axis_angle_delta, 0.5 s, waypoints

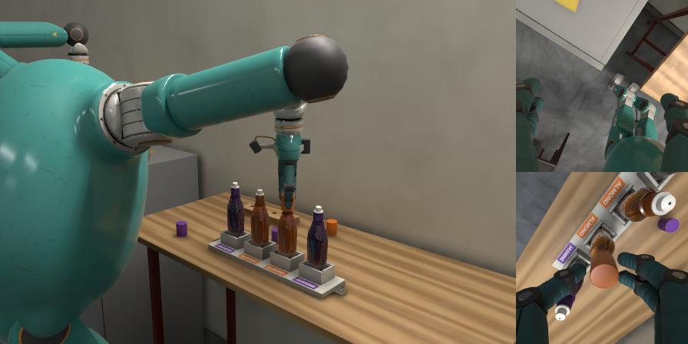R 354 -316 175, 3 2 -100, 73 68 4, 34, tips 0 -26 145, 12 25 146, -12 25 147. L 258 429 296, -1 0 -100, 49 -87 0, 126, tips 0 75 145, 12 -74 147, -12 -74 147. Base. Camera -402 -961 501, 69 67 -26, 70 -72 0

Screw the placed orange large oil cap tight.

right position: 0.3 0.0 0.0; rotation: 0.00 0.00 1.00 66.2; gripper: 3.4; thumb: 0.0 0.0 0.0; index: 0.0 0.0 0.0; middle: 0.0 0.0 0.0
left position: 0.0 0.0 0.0
base: 0.0 0.0 0.0
